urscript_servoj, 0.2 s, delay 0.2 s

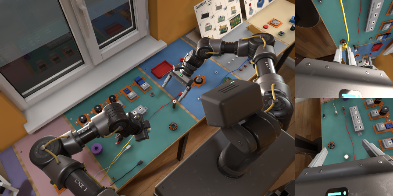R joints 74 57 -91 96 -48 25 -138, 507 -260 161, 0 71 -70, 100 0 0, 110. L joints 84 18 -90 122 -66 -16 73, 415 -10 203, 8 -44 -89, 88 -38 27, 13. Torso joints 759. Base. Camera 32 243 1130, 46 -33 -83, -64 -77 -5
servoj([1.2969, 0.9980, -1.5809, 1.6791, -0.8406, 0.4440, -2.4058]) # right
rq_move(0) # right
servoj([1.4654, 0.3074, -1.5690, 2.1223, -1.1575, -0.2807, 1.2707]) # left
rq_move(225) # left
set_torso([0.759])
set_base([0.000, 0.000, 0.0000])

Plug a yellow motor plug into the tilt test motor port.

servoj([1.2979, 0.9994, -1.5799, 1.6831, -0.8414, 0.4420, -2.4034]) # right
servoj([1.8846, 0.1582, -1.6247, 2.1906, -1.2109, -0.0507, 1.3621]) # left
rq_move(255) # left
set_base([0.000, 0.000, 0.0002])
